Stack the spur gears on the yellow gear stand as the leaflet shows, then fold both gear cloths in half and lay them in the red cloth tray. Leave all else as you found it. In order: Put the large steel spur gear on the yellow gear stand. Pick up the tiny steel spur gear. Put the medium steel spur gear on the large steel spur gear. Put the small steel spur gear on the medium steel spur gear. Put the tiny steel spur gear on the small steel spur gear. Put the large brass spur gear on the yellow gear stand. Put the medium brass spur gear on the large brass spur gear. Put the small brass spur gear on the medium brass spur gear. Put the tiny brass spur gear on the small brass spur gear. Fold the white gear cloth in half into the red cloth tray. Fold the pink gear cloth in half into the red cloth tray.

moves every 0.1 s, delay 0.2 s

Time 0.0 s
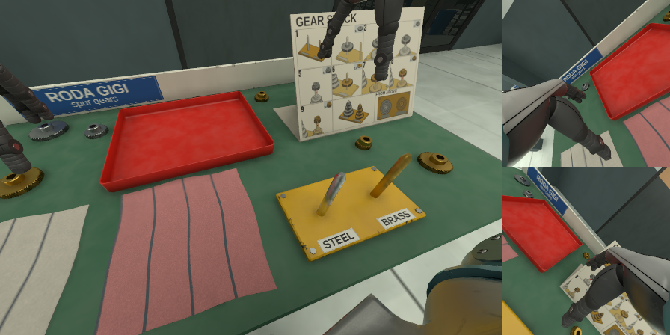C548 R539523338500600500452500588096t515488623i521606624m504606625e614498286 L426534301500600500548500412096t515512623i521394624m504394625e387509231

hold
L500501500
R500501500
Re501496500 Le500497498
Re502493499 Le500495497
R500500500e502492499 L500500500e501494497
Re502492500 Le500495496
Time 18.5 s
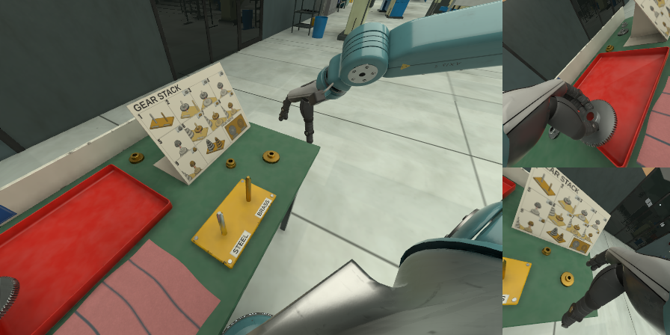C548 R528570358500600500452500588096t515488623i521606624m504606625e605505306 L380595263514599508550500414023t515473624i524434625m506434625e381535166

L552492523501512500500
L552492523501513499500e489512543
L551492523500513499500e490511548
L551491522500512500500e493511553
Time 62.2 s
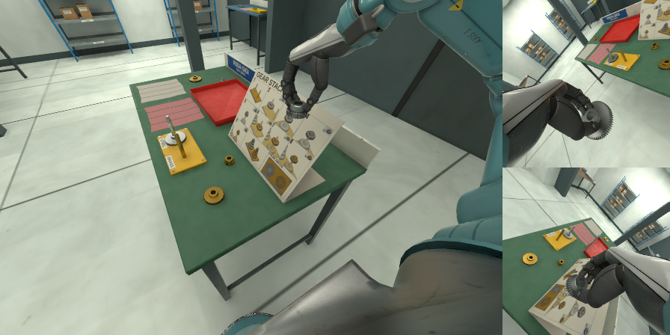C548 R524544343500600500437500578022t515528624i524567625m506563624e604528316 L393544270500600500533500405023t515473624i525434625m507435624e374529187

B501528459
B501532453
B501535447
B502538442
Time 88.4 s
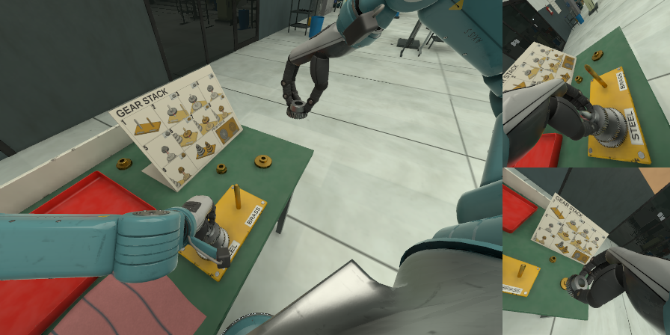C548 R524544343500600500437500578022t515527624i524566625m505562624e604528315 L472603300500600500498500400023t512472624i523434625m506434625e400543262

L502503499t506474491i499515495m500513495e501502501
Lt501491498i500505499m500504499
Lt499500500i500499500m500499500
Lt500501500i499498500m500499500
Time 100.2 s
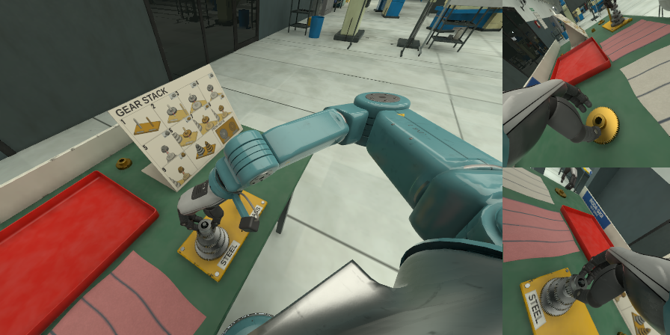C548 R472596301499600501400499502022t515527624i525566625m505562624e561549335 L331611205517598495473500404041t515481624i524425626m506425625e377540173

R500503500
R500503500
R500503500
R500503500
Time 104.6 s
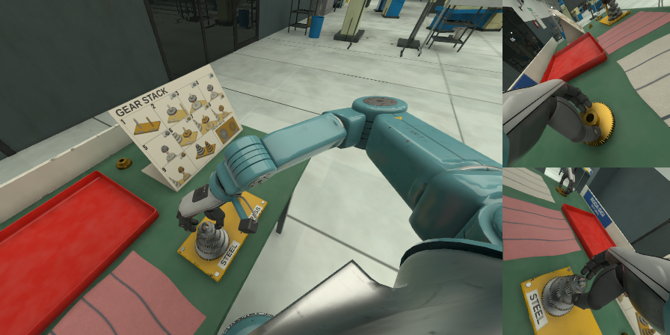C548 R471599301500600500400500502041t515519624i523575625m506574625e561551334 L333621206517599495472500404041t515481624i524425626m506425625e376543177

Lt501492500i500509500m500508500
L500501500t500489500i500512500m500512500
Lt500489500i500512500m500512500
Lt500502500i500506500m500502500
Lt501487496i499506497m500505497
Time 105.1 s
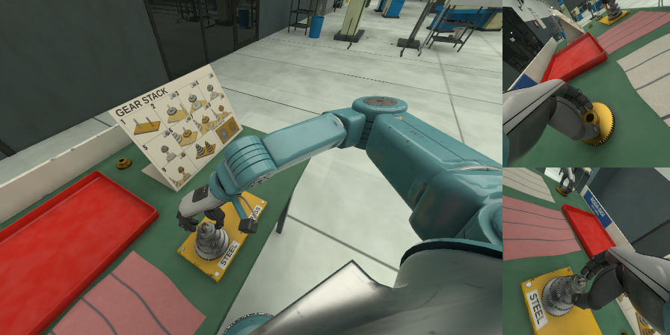C548 R471599301500600500400500502041t515519624i523575625m506574625e561551334 L333621206516599495472500404028t515476624i524433626m506433625e376543177

Lt503472490i498511495m500511494
Lt504461484i497516493m499516492
Lt504464485i497517494
Lt504464486i497518494m499517493
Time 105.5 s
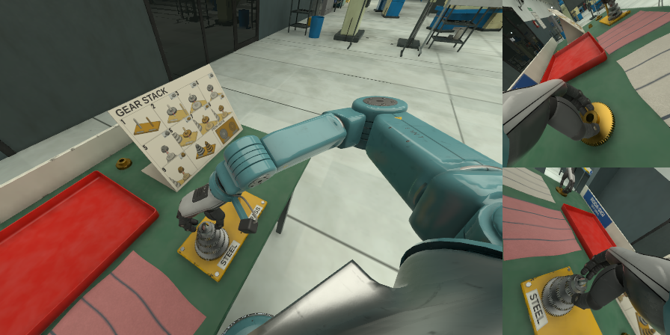C548 R471599301500600500400500502041t515519624i523575625m506574625e561551334 L333621206516599495472500404024t515475624i524436625m506435625e376543177

hold
Lt504464485
hold
R500497500 L500497501
R500484501 L500483501
R502471504501501499500 L504467504
R510474518501505499500 L518465513500499499500
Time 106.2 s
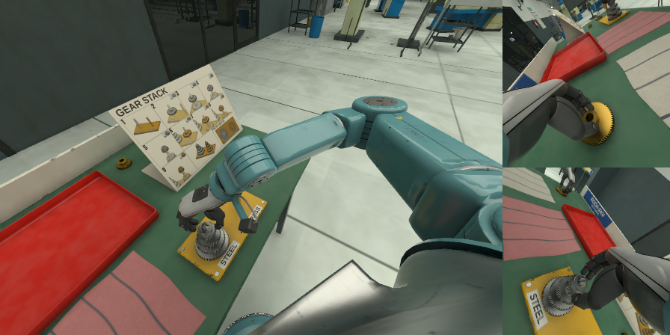C547 R472599301500600500400500502041t515519624i523575625m506574625e561551334 L333621206516599495472500404023t515474624i524436625m505435625e376542176

R519484533500509500500 L532471524500498500500
R523494543499511500500 L540478532500498500500
R525500545500512500500 L543484534501498500500
R525503546500513500500 L544488534501498499500
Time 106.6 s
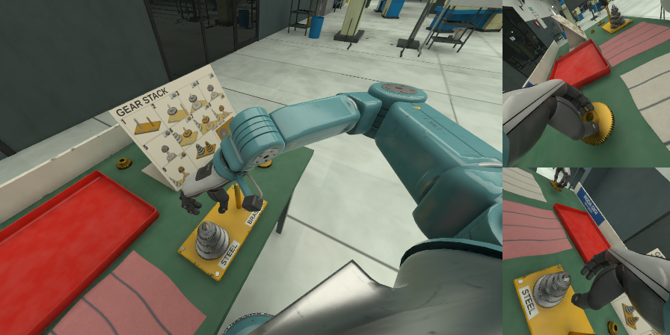C547 R476589309501600500400500509041t515519624i523575625m506574625e567545334 L340609212517598495473499404023t515473624i524436626m505435625e382539164

R524503545500512500500 L544488534501497499500
R524505546501512500500 L545488534
R524507545501513500500 L544488534501498499500
R524510544500513500500 L544488534500498499500
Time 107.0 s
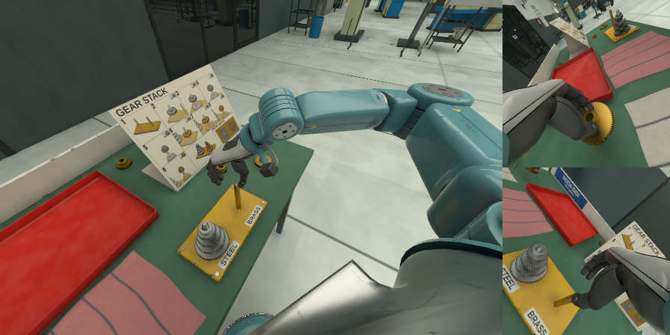C547 R486589328500600500404500527041t515519624i523575625m506574625e582544330 L358603227516599495477499403023t515473624i524436626m505435625e388538156

R524513544500512500500 L544488534500498499500
R524517543501512500500e512500493 L544488534501498499500i497519493
R523519542501513500500 L544487533501498500500
R523519542501513500500 L544488533500497500500
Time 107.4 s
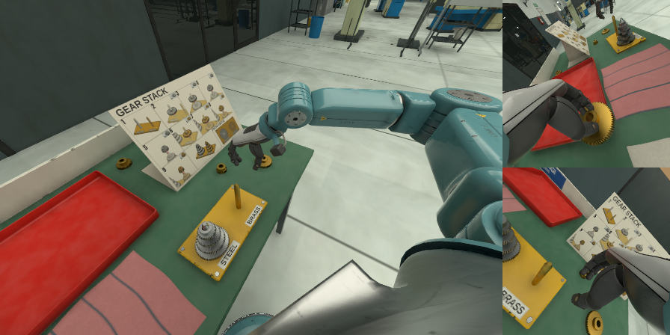C548 R496593348500600499410500544041t515519624i523575625m506574625e590544326 L377599241517599496479499402023t515473624i524436626m505435625e387536156

R522521542500512500500 L543488534
R522521542500512500500 L543488534501498499500
R522520539501512500500 L543488534501497499500
R518516532501510500500 L544487533
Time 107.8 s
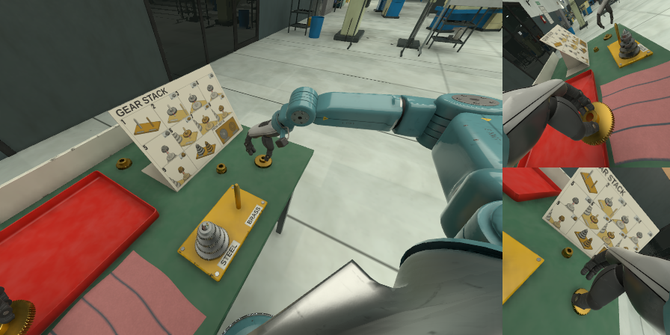C547 R506602366500600500420500560041t515519624i523575625m506574625e592546324 L396594256516599496482499402023t515473624i525436626m505435625e382536164

R513512524501507500500 L544487533500498499500
R507506514501504500500 L543488533500497499500e486502555
L543488533500497500500e489498560
L543488533e494497564
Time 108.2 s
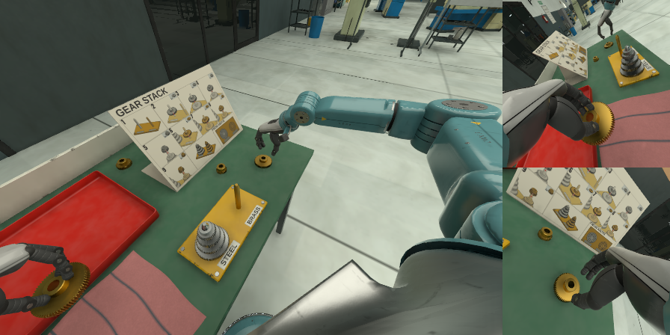C548 R513609380500600500430500571041t515519624i523575625m506574625e591548325 L415590271517599497485500401023t515473624i525436626m505435625e374539181

L544488533501498500500e500498565
L543488534501497499500e507498566
L543489534500497499500e513497565
L544492534500498500500e519497564
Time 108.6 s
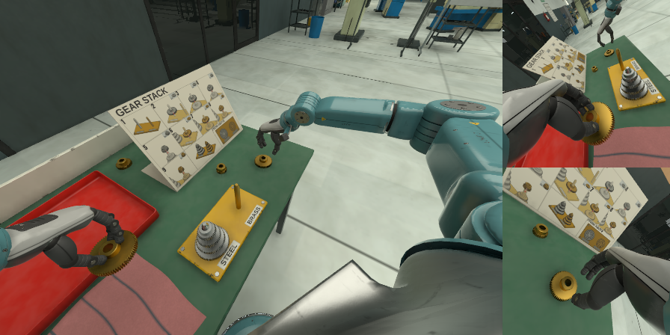C548 R514610381500600500431500572041t515519624i523575625m506574625e591548325 L433585285517599498488500401023t515473624i525436626m505435625e372538209

L544492534501498500500e526496561
L544494533501498500500e530497556
L544496533501498500500t504465486i496520492m500518492e535498552
L544498534500498500500e537499547
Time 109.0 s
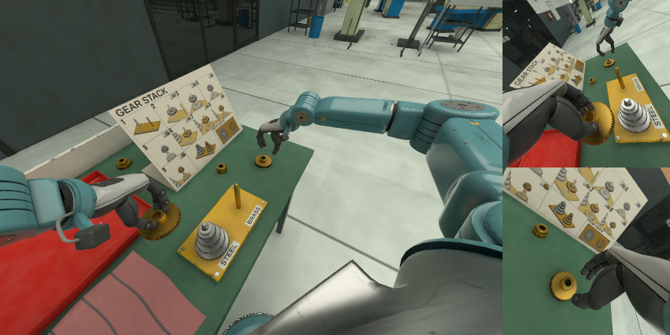C548 R514610381500600500431500572041t515519624i523575625m506574625e591548325 L452582300517598498492499400023t515473624i525436626m505435625e380537237

L544498534500498500500e539499542
L543498534501497500500e542498538
L542499533e542499532
L535502527501498500500e537502524
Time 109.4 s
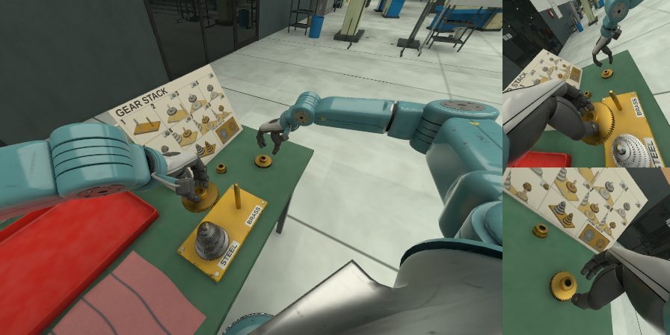C548 R514610381500600500431500572041t515519624i523575625m506574625e591548325 L471581315517598498495499400023t515474624i524436625m505435625e396536258

L526506520e528504516
L514510511e515506508
L504511504e504507502
L499506500e498504499
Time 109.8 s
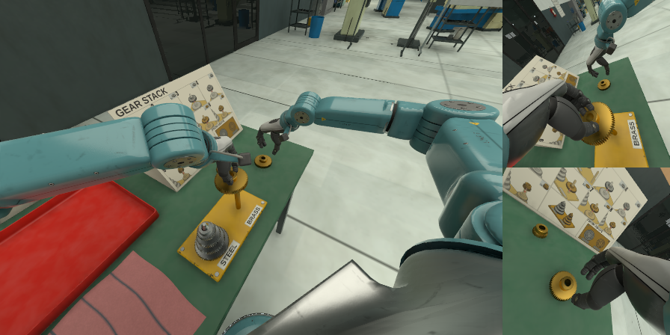C548 R514610381500600500431500572041t515519624i523575625m506574625e590548325 L487583327517599499498499400023t515474624i524436625m505435625e412537270

Le498501499
L499499500
hold
hold
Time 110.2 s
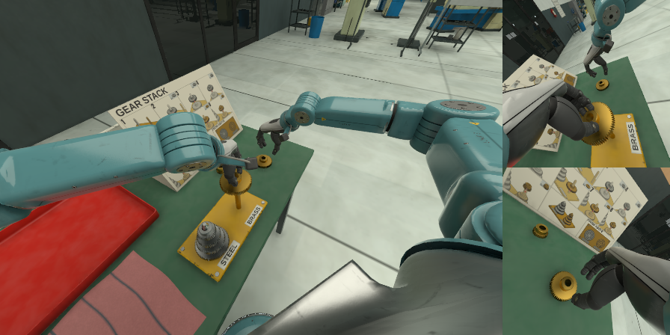C548 R514610381500600500431500572041t515519624i523575625m506574625e591548325 L488586328517599500498500400023t515474624i524436625m505435625e413539270

hold
L499498500
hold
L499498500
hold
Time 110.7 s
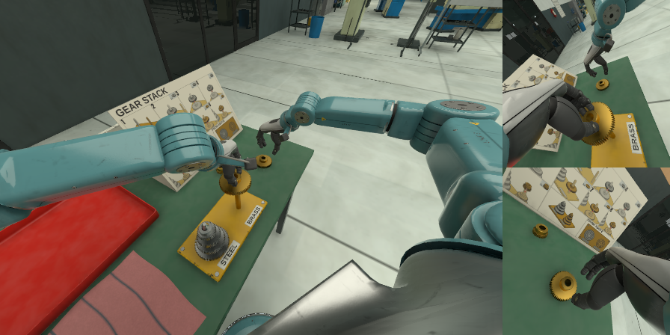C548 R514610381500600500431500572041t515519624i523575625m506574625e591548325 L488586328517599500498500400023t515474624i524436625m505435625e413539270

hold
hold
L501498499
L502499499
L503500498
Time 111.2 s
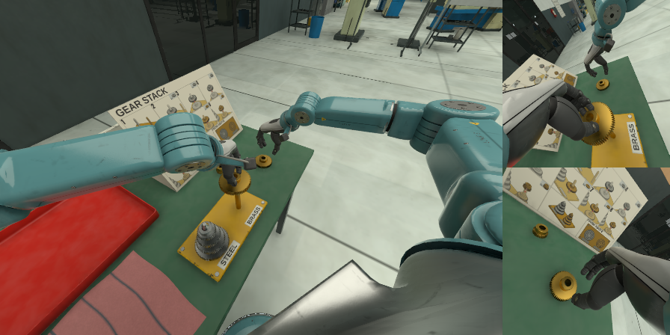C548 R514610381500600500431500572041t515519624i523575625m506574625e591548325 L488586328517599500498500400023t515474624i524436625m505435625e413539270

L503501498
L502501499
L501502500
L500503500500500499500
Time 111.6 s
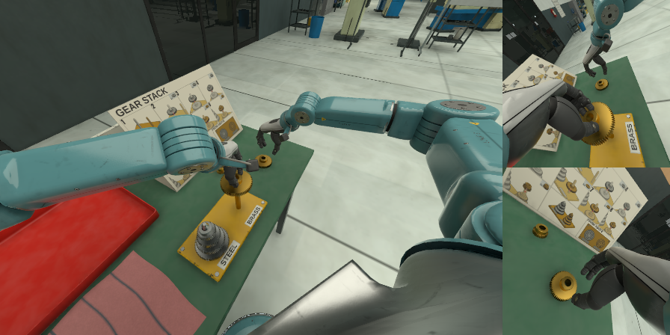C548 R514610381500600500431500572041t515519624i523575625m506574625e591548325 L489587328517599500498500400023t515474624i524436625m505435625e414539270

L500504499
L500504499
L500503500
L500502500
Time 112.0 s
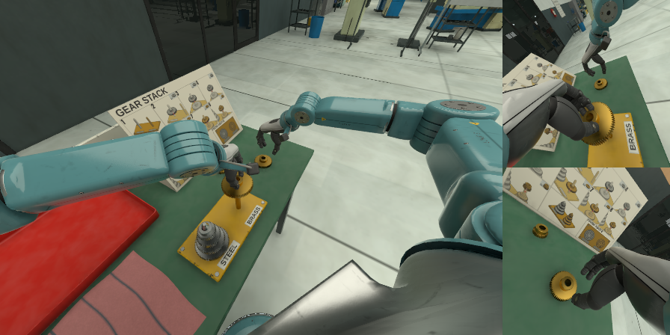C548 R514610381500600500431500572041t515519624i523575625m506574625e591548325 L489589327518598500498500400023t515474624i524436625m505435625e414541270

hold
L501499499
hold
hold
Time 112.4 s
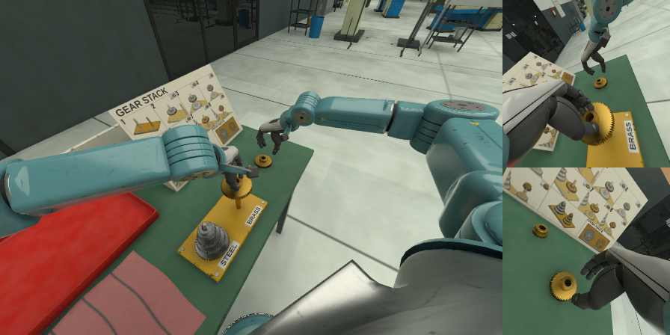C548 R514610381500600500431500572041t515519624i523575625m506574625e591548325 L489591328518598500498500400023t515474624i524436625m505435625e414542270

L501512499
L501526499e502513500
L501535499e502518499
L501537499500501498500e501522497
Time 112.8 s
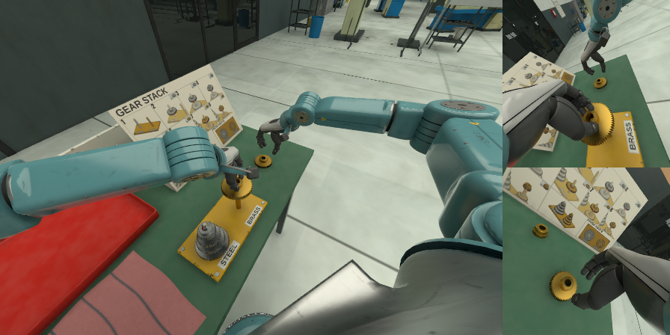C548 R514610381500600500431500572041t515519624i523575625m506574625e591548325 L489593328518598500498500400023t515474624i524436625m505435625e414543270

L500537499500500495500e497525493
L499534499499500493500e496526491
L500526499499500495500e497520493
L501517499500500497500e500512496
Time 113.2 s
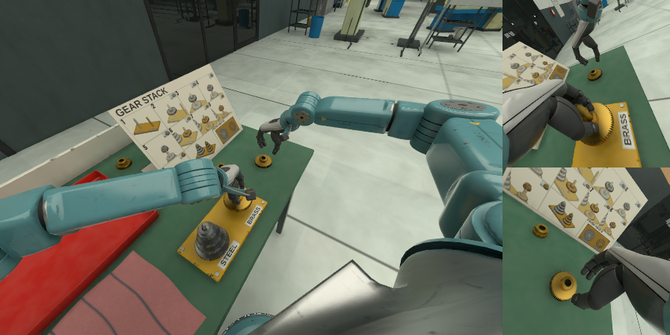C548 R514609381500600500431500572041t515519624i523575625m506574625e591548325 L489608328521598500498500400023t515474624i524437625m505435625e414552269

L501508498e500506498
L501503498t503473491i497515495m501514494e500502500
Lt501490498i499505499m501505499
Lt500501500i500499500m499500500
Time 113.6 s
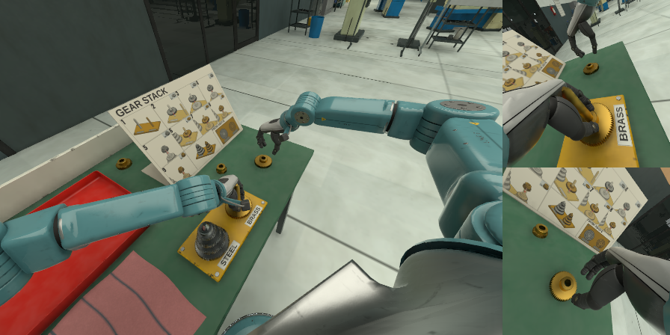C548 R514610381500600500431500572041t515519624i523575625m506574625e591548325 L489617328526597499498500400023t515474624i524437625m505435625e413558267

Li500499500m499499500
Lt500501500i500498500m499498500
L501501499t500502500i500498500m500498500
Lt501505500i500494500m500495500
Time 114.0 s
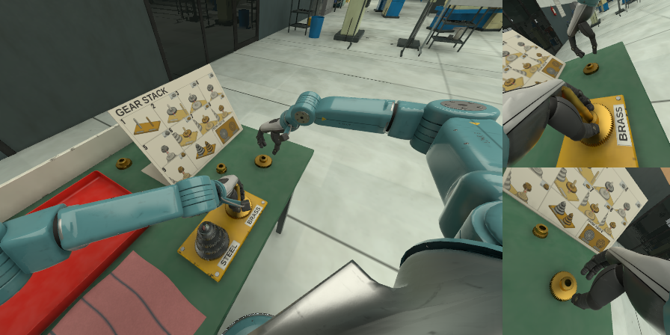C548 R514609381500600500431500572041t515519624i523575625m506574625e591548325 L489617327526597500498500400027t514476624i524435626m505433625e413558267

Lt501506500i500491500m501491500
Lt501504500m502490500
Lm502492500
Li499499500
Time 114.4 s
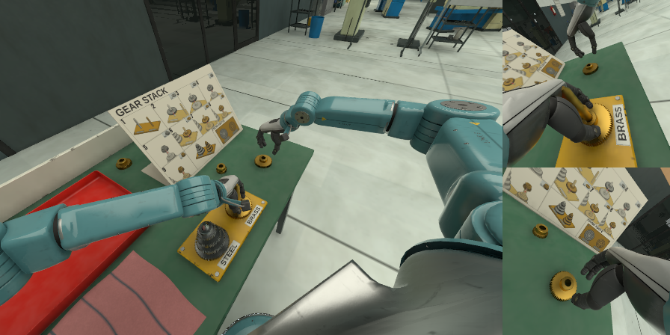C548 R514609381500600500431500572041t515519624i523575625m506574625e591548325 L489617327526596499498500400039t515481624i524427626m505426625e413558267

Lm501498500
Lm501500500
Lt500499500m500501500
Lm500503500
R499502500 Lm499503500
R492512498 Lm499503500
R486523497499500499500
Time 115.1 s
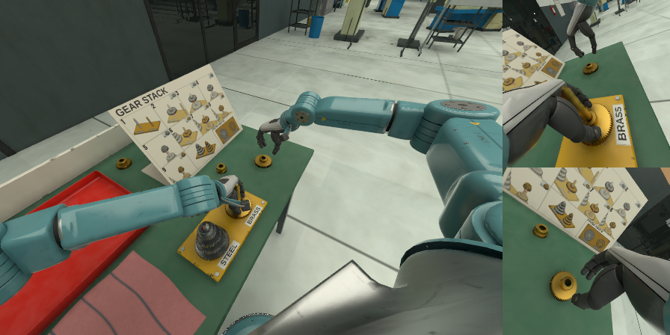C548 R514609381500600500431500572041t515519624i523575625m506574625e591548325 L489617327526597499498499400043t515481624i524425626m507421625e413558267

R489527498
R496524499500500500500
R500514499
R500505499
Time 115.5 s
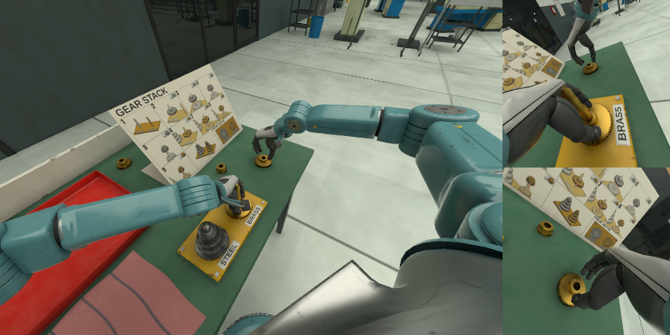C548 R510617381501600499431501572041t515519624i523575625m506574625e587552326 L489617327526596499498499400041t515481624i524425626m506424625e413558267

R500501500
Rt500503500i500498500m500498500
Rt500509500i500493500m500492500
Rt500512500i500489500m500489500
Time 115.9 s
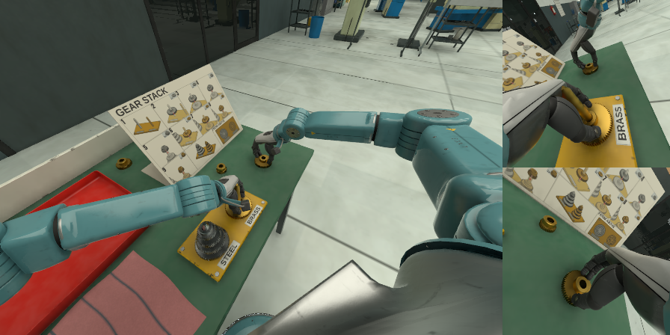C547 R510621380500600500431500572040t515519624i523575625m506574625e586553326 L489617327526597499498499400041t515481624i524425626m506424625e413558267

Rt500512500i500489500m500489500
Rt501505499i500498500m500499500
Rt502519493i499494497m500493496
Rt504532487i498488495m499487493
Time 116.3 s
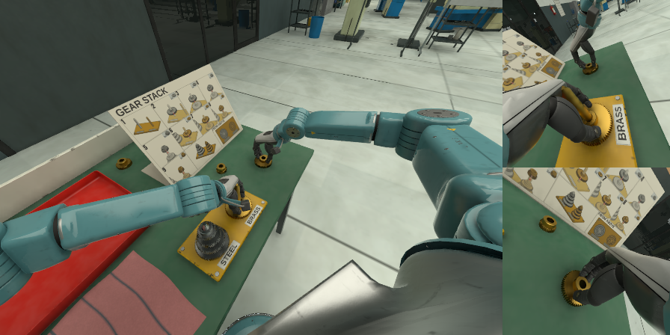C547 R510621381500600500431500572026t515525625i524566626m506566626e586553326 L489617327526597499498499400041t515481624i524425626m506424625e413558267

Rt504535485i498485495m499485493
Rt504535485i498483495m499483493
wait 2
Lm500500501
hold
R499498501 L500498500500500501500
R499483500 L501483500501500505500
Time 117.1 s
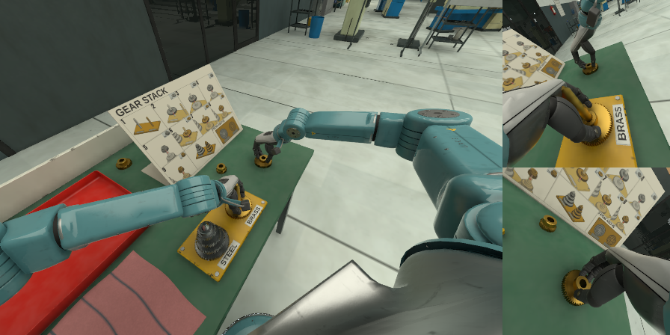C547 R510621380500600500431500572023t515528624i524566625m506566625e586553326 L489617327526596499498499400041t515481624i524425626m506424625e413558267

R498466497500499500500e506484500 L502465500501500510500
R493457485500495500500e508482499 L502452500501500513500m500501499
R489458472500491500500e509484498 L501448499501500514500
R484463463500489501500e509487497 L491454498500499513500
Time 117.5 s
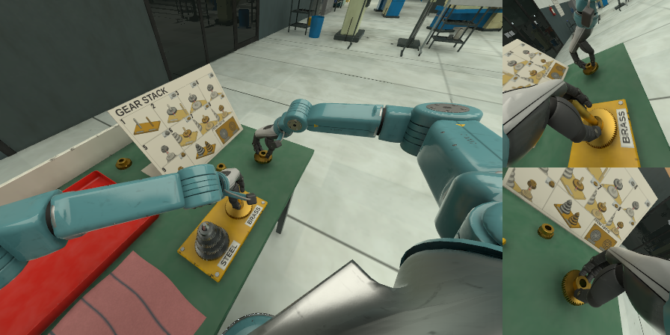C548 R509612379501600500430501571023t515528624i524567625m506566625e587550326 L489607327517599500498500400041t515481624i524425626m506424626e414553269

R483467459500488500500e506489498 L478464497500499510500
R482469456499487500500i497482494e504489499 L462481495500498506500
R482469457499487500500 L450497493500498502500
R482470456500487500500 L445504493500498500500
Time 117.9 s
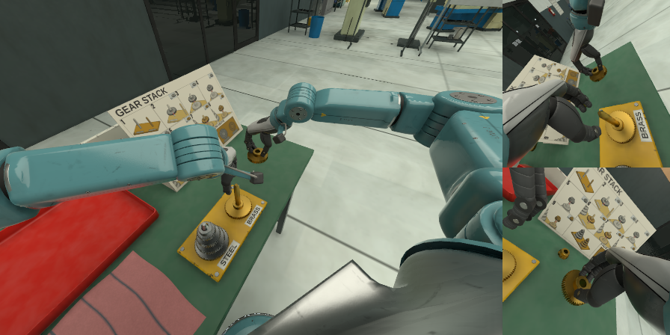C548 R503597363501600500419500559023t515528624i524567625m506566625e591545325 L482589326500600501499501400041t515481624i524425626m506425625e416537272

R481472455500486500500 L445505493500497500500e461500472
R481477453499486500500 L446505493499497500500e464498470
R481483453499487501500 L446505494499497500500e466500468
R483494460499489501500 L445506493500497500500e469502467
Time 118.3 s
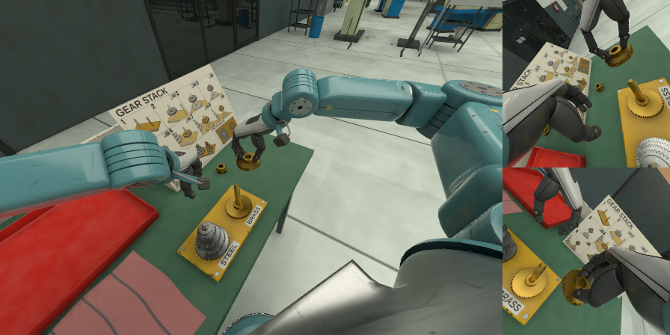C548 R495586344500600501409500541023t515528624i524567625m506566625e590541326 L459591323499600501503501400041t515481624i524425626m506425625e399537261

R487503470500492500500 L445505493500497500500
R493509483 L446504493500498500500
R498511494 L446505493500498500500
R500507499499499500500 L446505493500497500500
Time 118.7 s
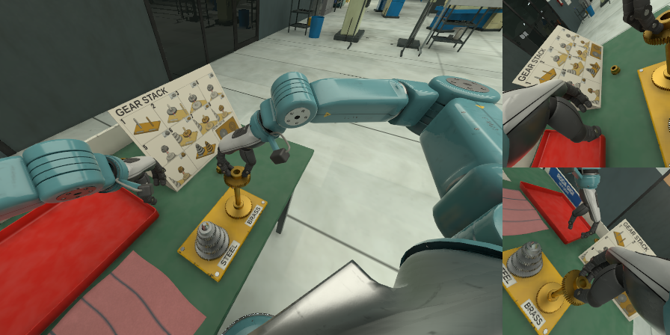C548 R489584328500600501404500528023t515528624i524567625m506566625e585540328 L435592320500600501507501400041t515481624i524425626m506425625e385537246

R500502500 L446505494500497500500e486498470
L446505494500497500500
L445504493500497501500
L445505493500497501500
